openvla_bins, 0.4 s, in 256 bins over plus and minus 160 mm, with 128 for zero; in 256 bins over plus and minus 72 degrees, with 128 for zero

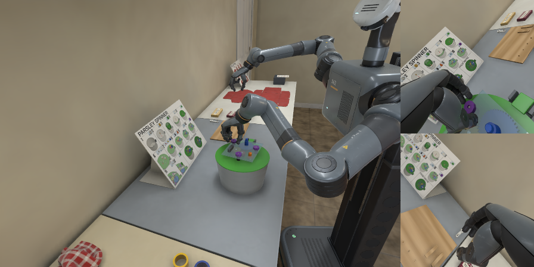R 237 -281 1357, 8 88 46, -99 3 12, 31, tips 17 23 123, 26 70 125, 6 70 125, -13 40 66. L 149 27 969, 9 88 47, 73 26 -63, 30, tips 17 -23 124, 26 -70 125, 6 -69 125, -13 -40 67. Base. Camera 662, -7 -88 -47

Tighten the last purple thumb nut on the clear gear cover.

128 128 128 128 128 128 80 128 128 128 128 128 128 128 128 128 128 128 128 127 129 127 123 73 99 80 128 128 128 128 128 128 128 128 128 128 128 128 128 128 128
